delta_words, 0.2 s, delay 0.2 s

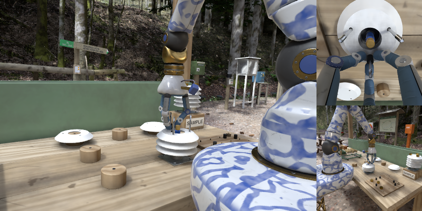R 46 165 684, 0 100 0, -100 0 -9, 17, tips 0 -16 147, 15 9 146, -14 8 146. Camera 266, 1 16 99, 100 -4 0

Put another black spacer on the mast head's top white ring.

R up 7 open 4t500497500i501500500m498502500
